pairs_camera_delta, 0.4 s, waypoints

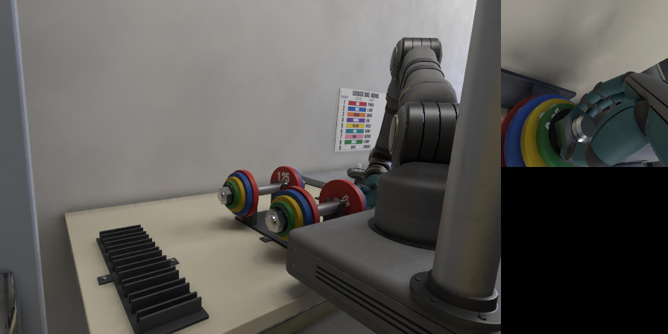R 264 88 737, -82 7 -57, 29 91 -30, 36, tips 10 16 104, 20 63 105, 6 67 106. Base. Camera 301, 4 -98 -18

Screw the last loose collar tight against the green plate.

position x=+0 y=-1 z=-2 rotation rx=-0.7 ry=-0.1 rz=-0.3 grip=+5 thumb thumb_x=+0 thumb_y=-3 thumb_z=+0 index index_x=+0 index_y=+3 index_z=+0 middle middle_x=+1 middle_y=+3 middle_z=+0 | base forward=+0 left=+0 turn_left=+0.0
